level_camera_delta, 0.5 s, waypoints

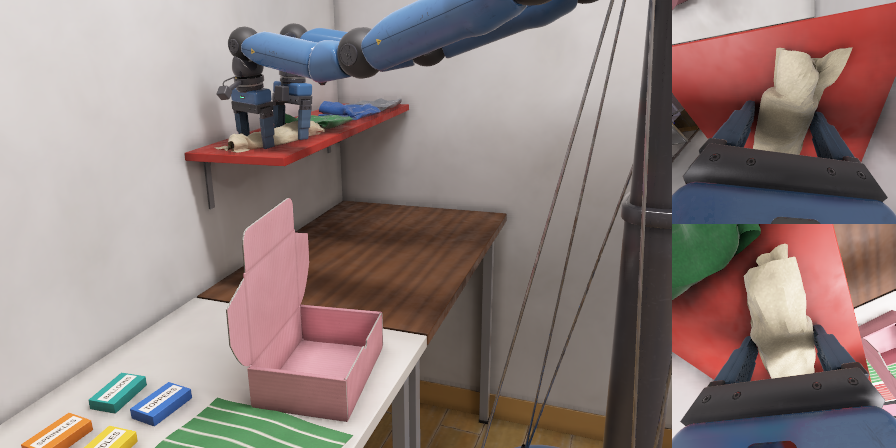R -126 264 1586, -10 99 -3, 72 5 -69, 79. L -203 266 1504, 2 100 10, -72 -5 70, 79. Base. Camera 642, -1 31 95, 100 5 0

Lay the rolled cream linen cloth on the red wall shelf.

R501500501500500500494 L500500500500500500493 B500500500
